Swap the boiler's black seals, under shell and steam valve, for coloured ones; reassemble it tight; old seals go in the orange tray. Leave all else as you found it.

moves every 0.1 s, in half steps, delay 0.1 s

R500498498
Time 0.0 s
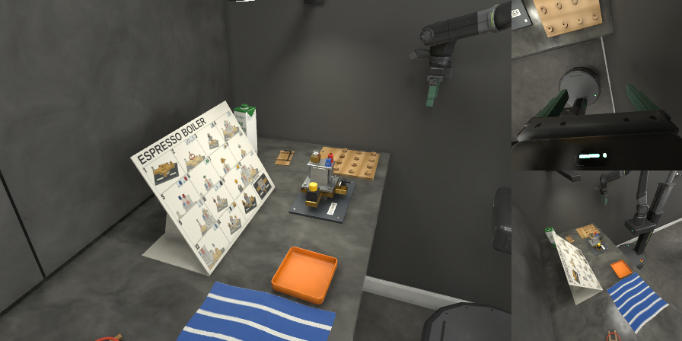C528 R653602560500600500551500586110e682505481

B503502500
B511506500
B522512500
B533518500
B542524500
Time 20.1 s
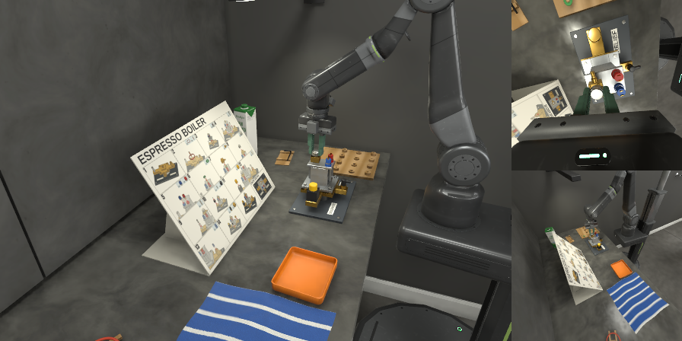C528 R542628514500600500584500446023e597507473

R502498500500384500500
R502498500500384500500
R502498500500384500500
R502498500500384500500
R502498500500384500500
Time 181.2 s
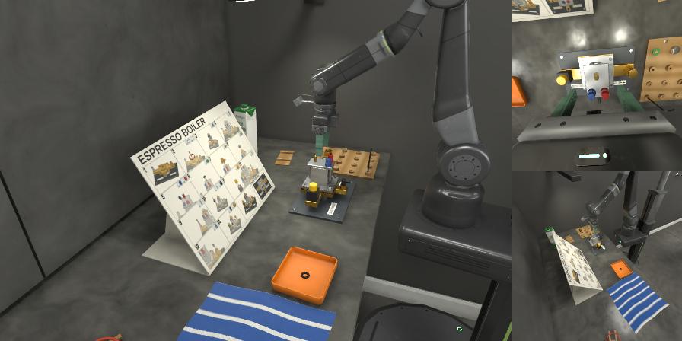C528 R546624511500600500540500592076e603505470

R502500501
hold
hold
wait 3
R500524500
R500548500
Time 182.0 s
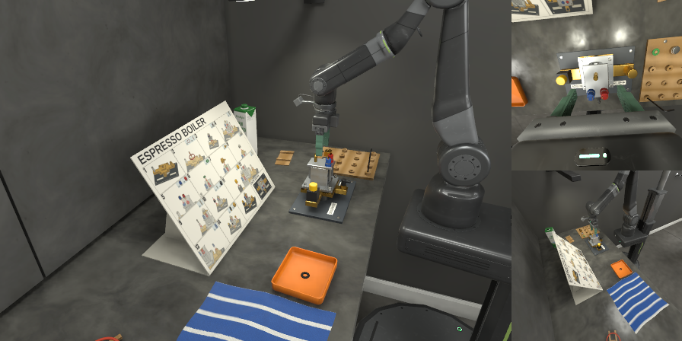C528 R546624512500600500540500592076e603505471

R501558498
R501552498
R502546500
R502540500
R502524500
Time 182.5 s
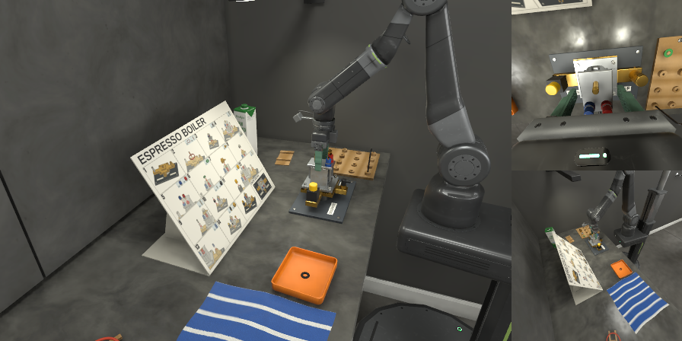C528 R546638512500600500540500592076e594509474

hold
hold
R502498500502500500460
R502500500500500500460
R502500500500500500460
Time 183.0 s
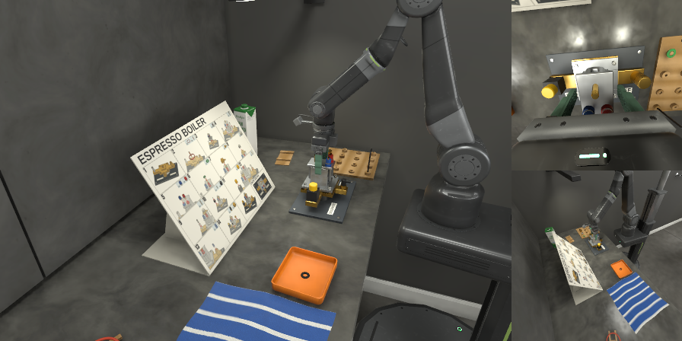C528 R546641512500600500540500592076e591510475

R500498500
R500498498500500500460
R502498500500500500490
R502498500500500500490
R502498500500500500490
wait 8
R501494498
R501490498
R502486500
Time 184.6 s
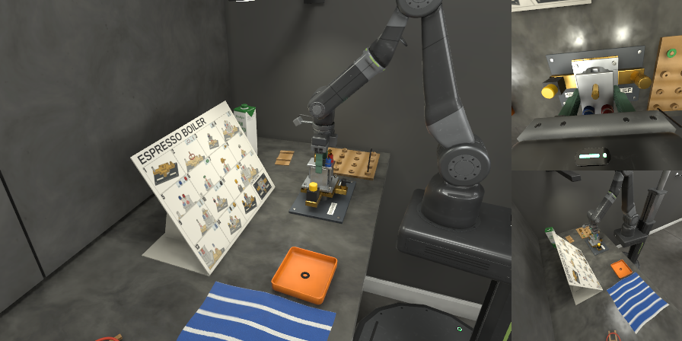C528 R546640512500600500540500592058e592510475

R502484500
R502488500
R502490500
hold
hold
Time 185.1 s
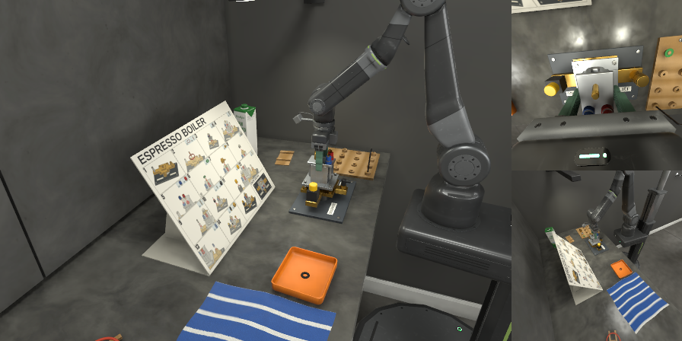C528 R546638512500600500540500592058e593509475

hold
R502460500
R500424500
R497406505
R492414518
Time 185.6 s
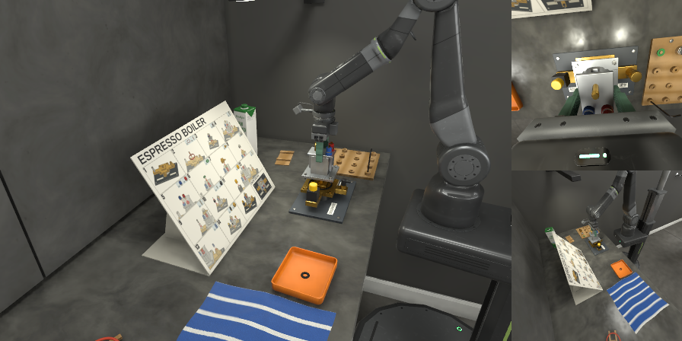C528 R546626512500600500540500592058e601506471

R472442549
R457472580
R445492601
R443498608
R443502608
